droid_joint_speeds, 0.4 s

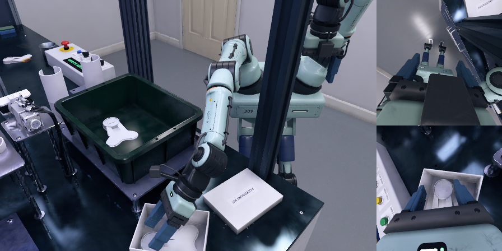R joints 8 64 -10 34 -55 47 -85, 626 -444 52, 37 -59 -71, -93 -26 -27, 69. L joints -42 17 2 89 -21 83 47, 297 -18 296, 0 0 -100, 0 -100 0, 94. Torso joints 292. Camera 1037 -353 679, -80 -1 -60, -1 100 -1

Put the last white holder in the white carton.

[-0.05, -0.12, -0.02, 0.14, -0.01, 0.01, 0.03, 0.27, 0.00, 0.00, 0.00, 0.00, 0.00, 0.00, 0.00, 0.00, 0.000]
